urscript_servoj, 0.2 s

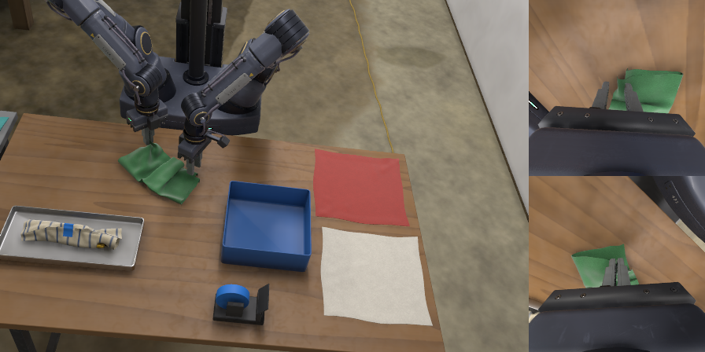R joints 9 29 40 128 -48 52 27, 320 -103 57, 0 0 -100, -65 76 0, 3. L joints -9 41 23 111 -44 50 -52, 391 43 34, 0 0 -100, 91 -42 0, 28. Torso joints 415. Base. Camera 1541 139 1248, -68 7 -73, -3 99 12
servoj([0.1640, 0.5083, 0.7023, 2.2308, -0.8406, 0.9062, 0.4634]) # right
rq_move(249) # right
servoj([-0.1605, 0.7150, 0.3952, 1.9341, -0.7688, 0.8783, -0.9153]) # left
rq_move(190) # left
set_torso([0.415])
set_base([0.000, 0.000, 0.0000])

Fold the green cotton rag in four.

rq_move(254) # right
servoj([-0.1625, 0.7370, 0.3790, 1.9402, -0.7907, 0.8512, -0.9007]) # left
set_base([0.000, 0.000, -0.0002])
